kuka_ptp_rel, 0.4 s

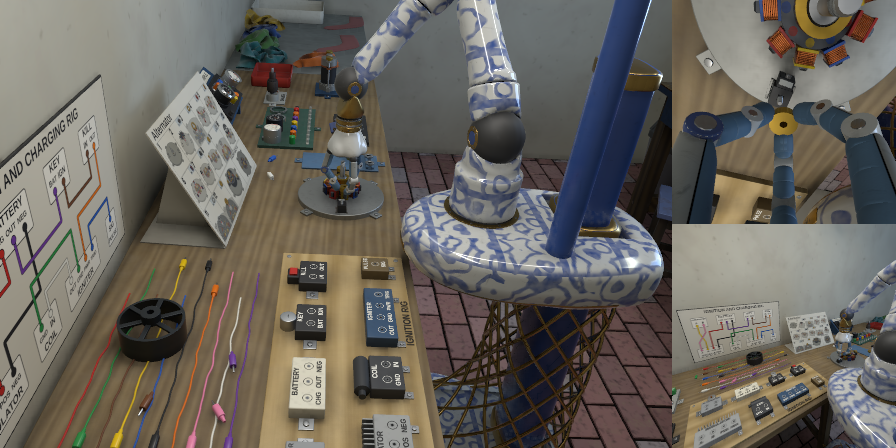R joints 78 31 56 132 -43 38 -160, 350 -161 83, -1 0 -100, -99 16 1, 19, tips 0 -18 146, 15 9 146, -15 8 146. Torso joints 583. Base. Camera 413 1113 743, -3 -86 -52, -100 0 5

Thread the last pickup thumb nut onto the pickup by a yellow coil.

PTP_REL {A1 0.17, A2 0.02, A3 0.06, A4 -0.29, A5 0.20, A6 0.24, A7 -0.40}
GRIP(4.1)
